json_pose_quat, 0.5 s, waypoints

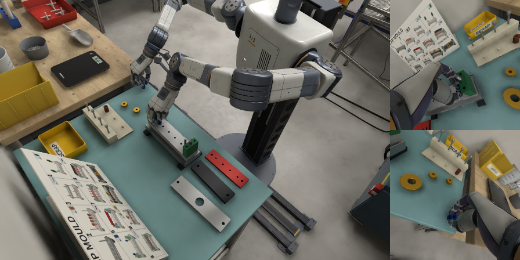R 470 -334 879, 0 0 -100, 100 4 0, 11, tips 15 31 125, 25 55 126, 6 60 126, -10 40 66, -21 39 59. L 525 -63 951, 3 -3 -100, -95 -30 -2, 29, tips 15 -25 124, 23 -69 126, 6 -68 125, -10 -41 62, -22 -40 57. Base. Camera 784 535 1709, -36 -49 -79, -84 54 5
{"right": {"position": [0.470, -0.334, 0.879], "rotation": [0.001, -0.692, -0.722, 0.000], "gripper": 0.011, "thumb": [0.015, 0.031, 0.125], "index": [0.025, 0.055, 0.126], "middle": [0.006, 0.060, 0.126], "ring": [-0.010, 0.040, 0.066], "little": [-0.021, 0.039, 0.059]}, "left": {"position": [0.525, -0.063, 0.951], "rotation": [0.003, 0.806, -0.592, 0.021], "gripper": 0.029, "thumb": [0.015, -0.025, 0.124], "index": [0.023, -0.069, 0.126], "middle": [0.006, -0.068, 0.125], "ring": [-0.010, -0.041, 0.062], "little": [-0.022, -0.040, 0.057]}, "base": [0.000, 0.000, 0.000]}

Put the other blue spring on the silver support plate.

{"right": {"position": [0.469, -0.335, 0.879], "gripper": 0.000, "thumb": [0.016, 0.041, 0.122], "index": [0.023, 0.049, 0.124], "middle": [0.006, 0.055, 0.124], "ring": [-0.010, 0.040, 0.063], "little": [-0.020, 0.040, 0.057]}, "left": {"position": [0.513, -0.023, 1.040], "rotation": [0.004, 0.767, -0.642, 0.021], "gripper": 0.028, "middle": [0.006, -0.068, 0.126], "ring": [-0.010, -0.041, 0.066], "little": [-0.021, -0.040, 0.059]}}
